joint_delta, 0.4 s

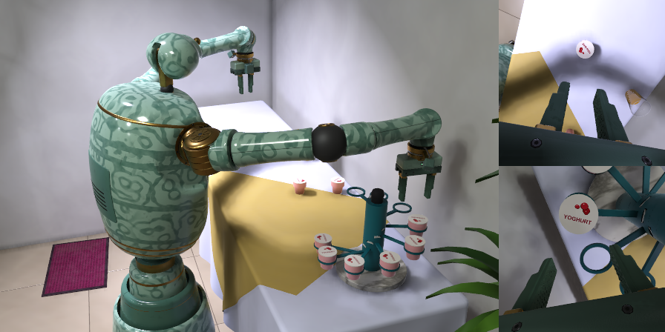R joints 117 51 -115 50 -109 106 -105, 582 -517 228, 0 0 -100, -93 37 0, 66. L joints 117 45 -97 62 142 -125 146, 595 377 308, 0 0 -100, 100 -9 0, 30. Torso joints 274. Base. Camera -479 -1352 928, 48 77 -43, 84 -54 -2

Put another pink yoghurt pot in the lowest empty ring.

R502500500504499500503500 L500502501500500500499500 B515593568
